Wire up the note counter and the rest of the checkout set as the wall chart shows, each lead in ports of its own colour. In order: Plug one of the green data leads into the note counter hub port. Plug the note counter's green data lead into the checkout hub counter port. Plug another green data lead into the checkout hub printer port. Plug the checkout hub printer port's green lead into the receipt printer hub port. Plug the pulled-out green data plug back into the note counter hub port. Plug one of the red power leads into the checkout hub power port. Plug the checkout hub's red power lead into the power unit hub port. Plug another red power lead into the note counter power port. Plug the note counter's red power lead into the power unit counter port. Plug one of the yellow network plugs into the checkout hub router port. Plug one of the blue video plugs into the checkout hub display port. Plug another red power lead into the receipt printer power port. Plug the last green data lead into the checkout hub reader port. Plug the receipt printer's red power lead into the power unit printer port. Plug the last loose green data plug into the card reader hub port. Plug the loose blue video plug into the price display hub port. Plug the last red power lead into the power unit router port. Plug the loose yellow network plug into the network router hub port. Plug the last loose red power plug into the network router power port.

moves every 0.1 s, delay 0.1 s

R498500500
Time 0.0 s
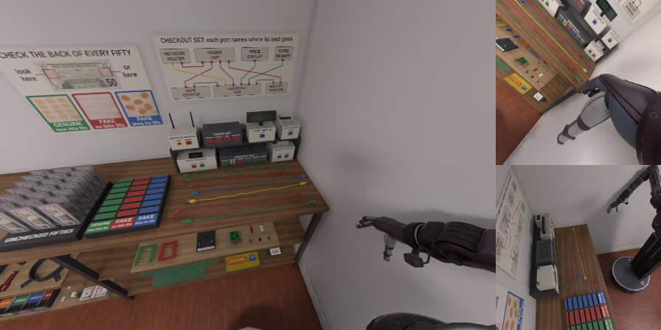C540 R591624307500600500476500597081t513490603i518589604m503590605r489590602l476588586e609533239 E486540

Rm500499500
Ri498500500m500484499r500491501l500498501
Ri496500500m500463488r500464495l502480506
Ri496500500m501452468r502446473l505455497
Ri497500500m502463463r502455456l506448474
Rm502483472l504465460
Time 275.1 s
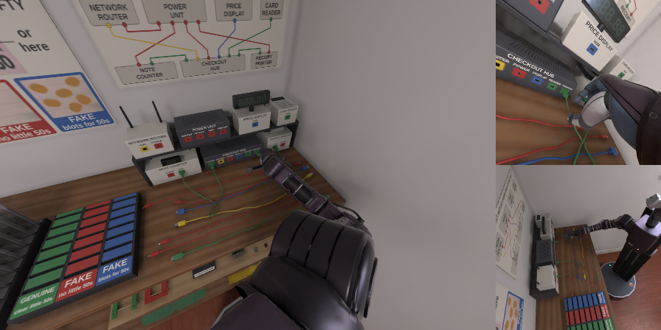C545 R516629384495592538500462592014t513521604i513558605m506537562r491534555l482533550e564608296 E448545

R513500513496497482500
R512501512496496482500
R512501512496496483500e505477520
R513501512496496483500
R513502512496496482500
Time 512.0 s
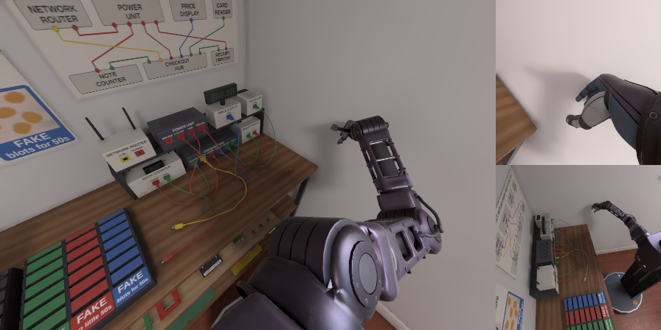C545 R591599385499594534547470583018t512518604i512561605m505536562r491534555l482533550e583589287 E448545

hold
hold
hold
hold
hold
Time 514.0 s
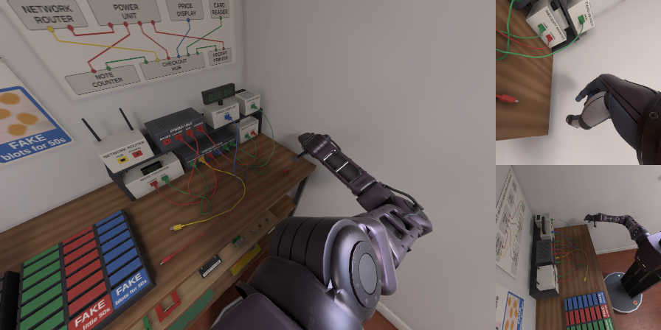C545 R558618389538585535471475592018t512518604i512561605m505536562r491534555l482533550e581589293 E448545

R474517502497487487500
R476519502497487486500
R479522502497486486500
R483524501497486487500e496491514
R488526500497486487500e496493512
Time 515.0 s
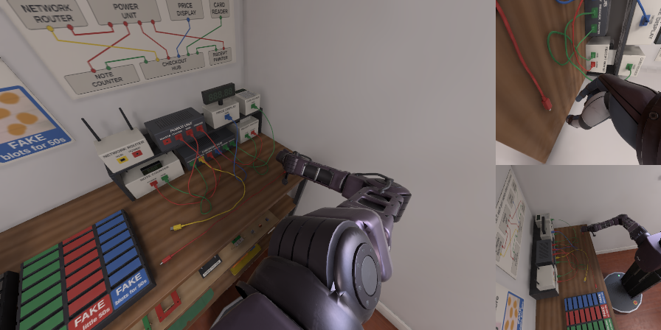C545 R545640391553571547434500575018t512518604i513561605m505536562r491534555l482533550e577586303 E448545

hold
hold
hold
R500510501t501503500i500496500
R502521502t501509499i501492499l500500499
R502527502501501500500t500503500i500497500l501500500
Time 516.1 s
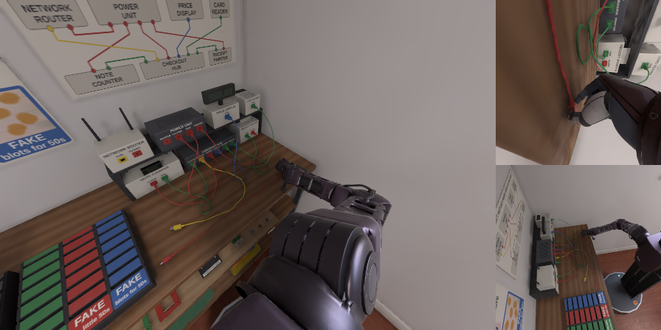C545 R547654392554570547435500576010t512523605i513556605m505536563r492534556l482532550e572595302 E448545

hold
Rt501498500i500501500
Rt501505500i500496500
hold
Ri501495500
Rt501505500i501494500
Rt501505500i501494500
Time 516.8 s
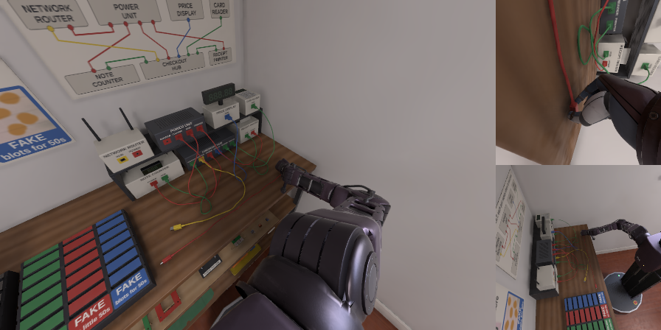C545 R547654392553570547434500576006t512526605i513554606m505536563r492534556l482532550e572595302 E448545

Ri501493500
R500501499t500505500i501492500
Rt500505499i501493498r500500499
Rt501513495i502485494m500500498r500500498l501501499
Rt503521491i505478489m500500497r500500497l501501498
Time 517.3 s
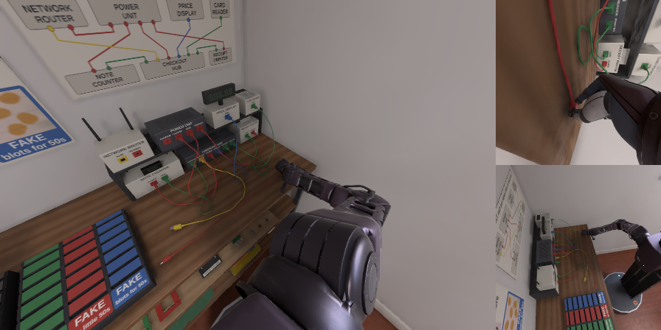C545 R547654392553570547434499575001t512529605i513550607m505536563r492534556l482532550e572596302 E448545

Rt503522490i505476489
Rt503522490m500500497r500500497l501500498
Ri505476489m500500497l500500498
Rr500500498
Rm500500497r500500498l500500498
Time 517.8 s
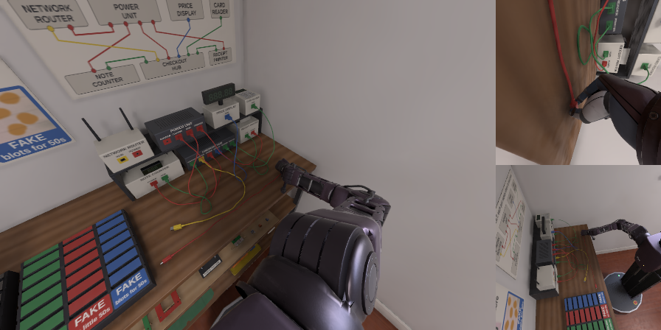C545 R547654392553570547434499575000t513531604i513550606m505537557r492534551l482533546e572596302 E448545

hold
R500499499m500500497r500500498l500501498
R499489499500500500500
R499474499502499500500t502518493i504478491m500500498r500501498l500501498
R498460499504498499500t501512496i502485494m500501498r500501498
R497452498506497498500t501511497i502486495l500501499
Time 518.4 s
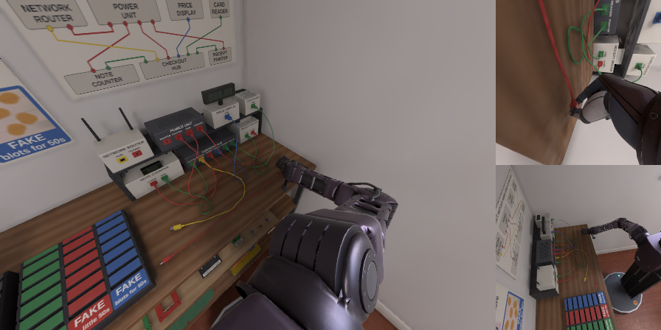C545 R547645392553569549433498575000t512531604i513550606m505537554r492534548l482534543e576590302 E448545

R495447498509497497500t502514495i503484494r500501499e515479495
R493445497510496497500t502517494i503483493e512484493
R485447493511496497500t503520492i504481492r500501499e507499489
R478450489511496496500t503522491i504479491e503506490
R469456485512495496500t503523490i505477489r500501499
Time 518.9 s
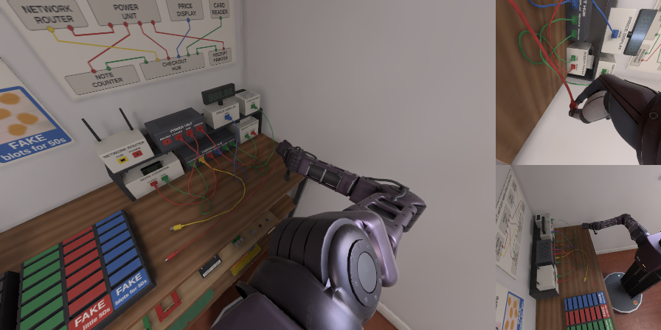C545 R541617389552557564428489568001t512530605i513549606m505538553r492535547l482535543e581586297 E448545

R463461482513495496500
R459466480513495496500
R457469479513494496500
R454475480514493496500e488504515
R451482480513493496500e485502521
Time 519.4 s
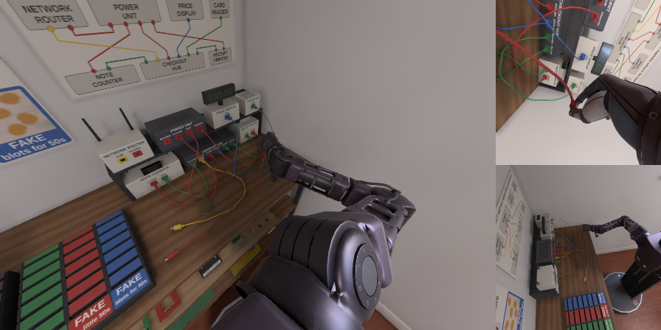C545 R520600380548536580420480557000t512530605i513549606m505538553r492536547l482535543e577589301 E448545

R448491482506489496500t503519492i504480491e484496525
R448501485498485496500t502517493i503482492e485490526
R449512488494483496500t503520492i504480491e485488526
R450520490493482497500t503522491i502478490
R451521490492481497500t506522491i498477489
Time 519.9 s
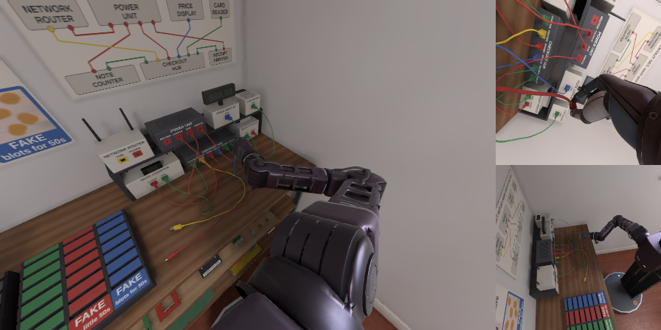C545 R493601373529533590408485535000t508531604i516548606m505538553r492536547l482535543e568586314 E448545

R451517489492481496500t509522490i502477489
R452508486492481496500t510522490
R453500484492481496500
R456492483492480496500
R458487483492480497500t507523490i504478490
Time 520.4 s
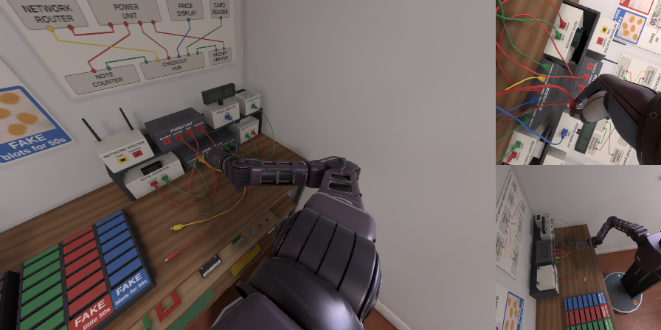C545 R468604366502544590400495504000t513530604i514548606m505538553r492536547l482535543e557585323 E448545

R460484484492481497500
R460484486492481497500
R459488491492481496500t501523490
R459493497492481496500
R461500506492481497500
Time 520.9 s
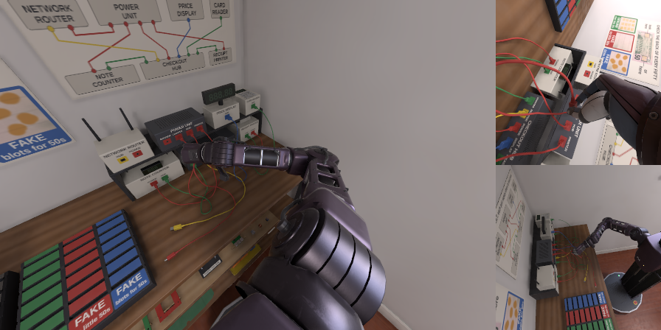C545 R447599360477556580404501472000t517530604i513549606m505538553r492536547l482535543e544583331 E448545

R464506515492481497500
R468509522492481497500t499523490
R470508525492481497500
R472504527492482498500
R474501526493484498500
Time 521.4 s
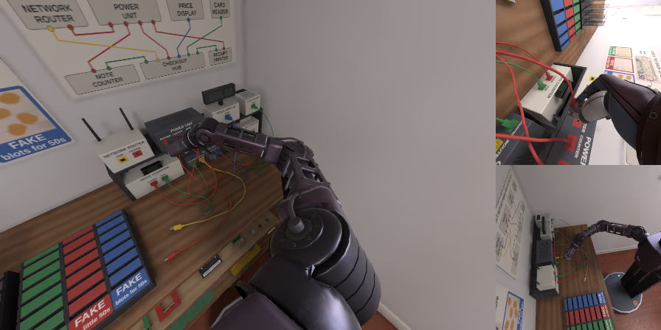C545 R430603371458568560419501442000t515531604i513549606m505538553r492536547l482535543e527581335 E448545

R479499520496489499500
R485499514
R493499507t499522491i504477489
Rt498516494i503483493
R500499499500500500500t497510497i502488496
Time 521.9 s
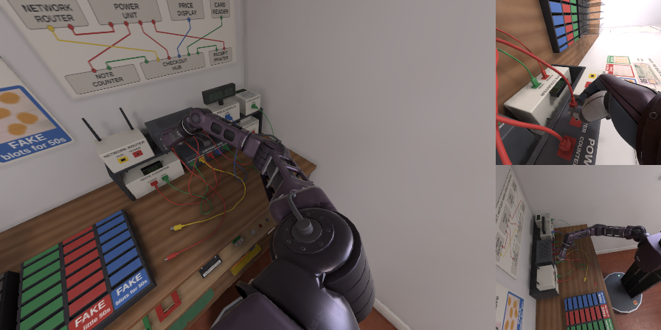C545 R424603378453571553425500434000t514530605i514549606m505538553r492536547l482535543e515580336 E448545

Rt500511497
Rt501512496
hold
hold
R501498498
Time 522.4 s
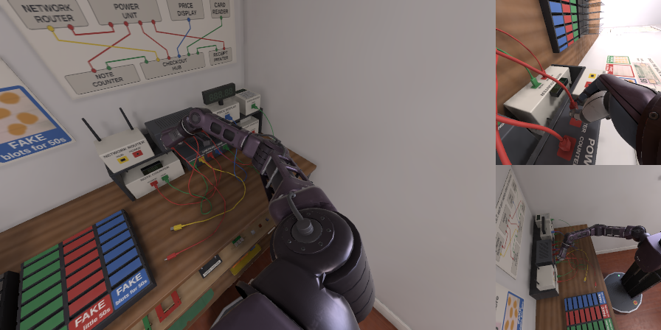C545 R423603378453571553425500434001t512530605i513549606m505538553r492536547l482535543e514580336 E448545

R502498498
hold
hold
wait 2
R498499500499503500500
R496498502499504500500t503512496
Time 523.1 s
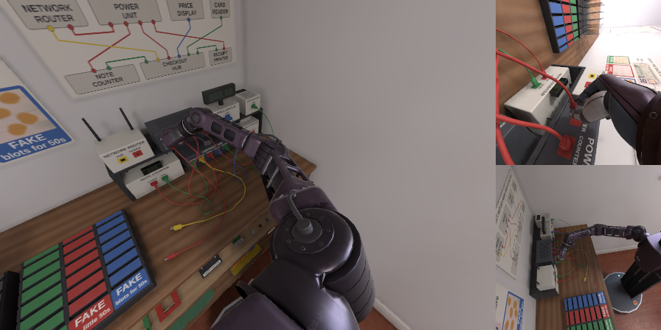C545 R424603378453571553425500434001t512530605i513549606m505538553r492536547l482535543e515580336 E448545

R495498503499503500500
R495498503
R496499503
R497499502
R498499501501499499500
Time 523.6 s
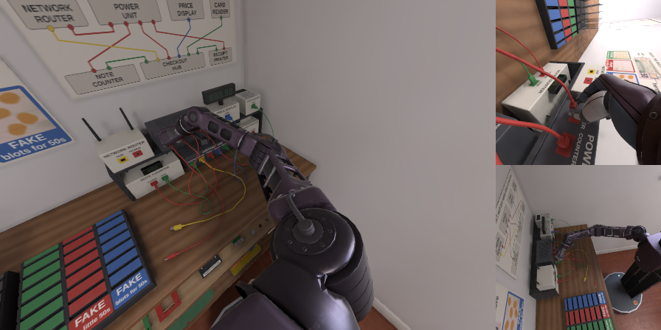C545 R422603380455572554422499437001t513530605i513549606m505538553r492536547l482535543e511580336 E448545

R498499500502498498500
R499499501502497498500
R499499501502497498500
R499499501502497498500t501513495i502487495
R499500501502498498500t501515495i502485494
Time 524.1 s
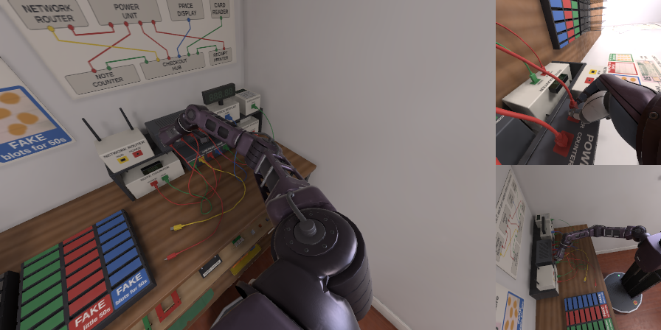C545 R421603381455572554425503434001t513530605i513549606m505538553r492536547l482535543e508579336 E448545

Rt501517494i503483493
R499499500501499499500t502519493i504481492
Rt502522491i504479491
R500500500500500500500t503523490i505477489
R500500500t502523490
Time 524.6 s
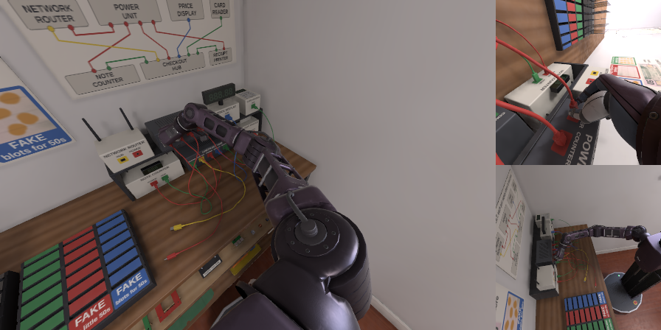C545 R421603381456572554427506432000t513530605i513549606m505538553r492536547l482535543e508578336 E448545

hold
hold
hold
R499499501t503527488i505474487
R499499502t504531484i507470483
R499499504t504532483i507469482
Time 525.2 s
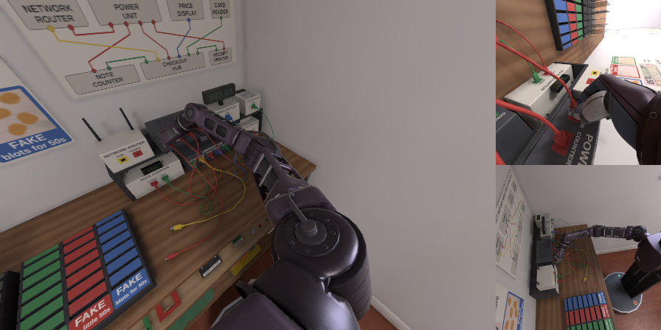C545 R421603382456572554427505432000t513531605i513549606m505538553r492536547l482535543e507578336 E448545

R498500505
R497500506
R497500506
R496500507
hold
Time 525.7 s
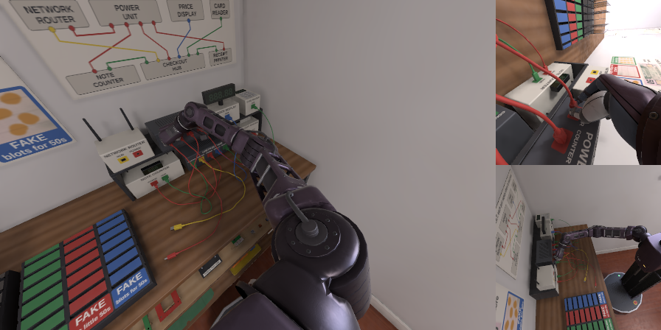C545 R420603383455572553427505432000t513531604i513549606m505538553r492536547l482535543e505577337 E448545

hold
R497501506
R497501506
hold
hold
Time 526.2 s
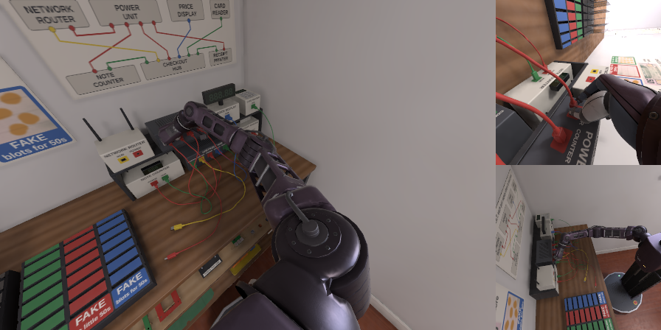C545 R420603384455572553427505432000t514532604i513549606m505538553r492536547l482535543e504577336 E448545

hold
R500500502t501519492i503479491
R501500499t500503499i500496499
R501500498t500498500i499502500
R502500497t500496500i498503500
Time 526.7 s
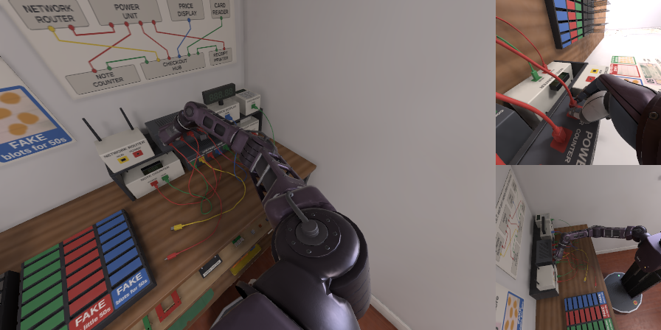C545 R420603383455572554427505432001t513530604i514552606m505538553r492536547l482535543e506578336 E448545

R501499497t500492500i499506499m500500501r500499501l500500501
R502497496t500490500i499509499m500500503l500500502
R505491492499501500500i499506499m500499504r500500504l500499503
R510485488497502501500i500503500m500499506r500499504l501498505
R512484488492505503500i500499500m500499506r500499506
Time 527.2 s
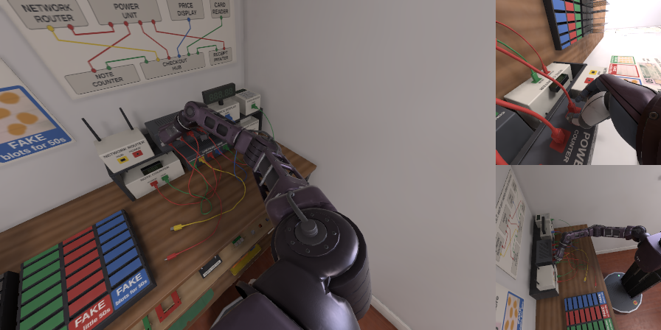C545 R423600380456572553426504433015t513520604i512560605m505537557r492535550l482534546e511577336 E448545

R512488491486507505500l500500502
R512491494484508506500m500500502r500499504l500500501
R513492495483509506500m500500502l500500501
R514493496483509506500l501499502
R516494496483509506500l500500501
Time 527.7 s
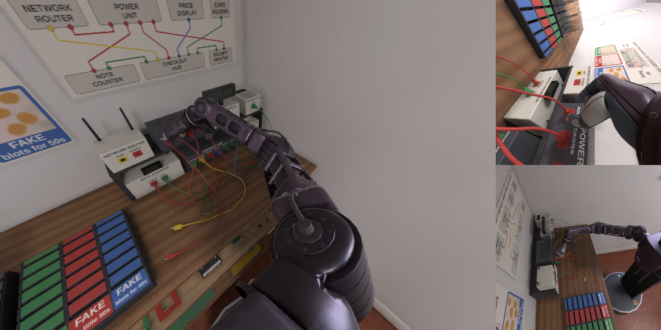C545 R429595377455581538417479448015t513519604i513559605m505536562r492533555l482533549e519578337 E448545

R517495497484509507500l500500501
R518497498484509507500
R518499499484509506500
R519499500483509506500
R519500501484510505500
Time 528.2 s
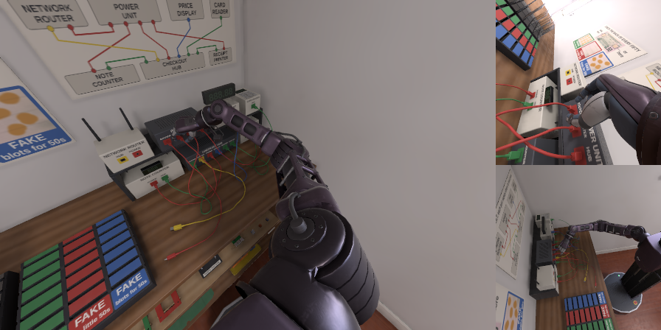C545 R438594376451584521414457472015t513519604i513559605m505536562r492533555l482533550e530580335 E448545

R520501501484510504500
R521502501484511504500
R521502501484511504500
R522503502484511504500e525493495
R523503503484510504500
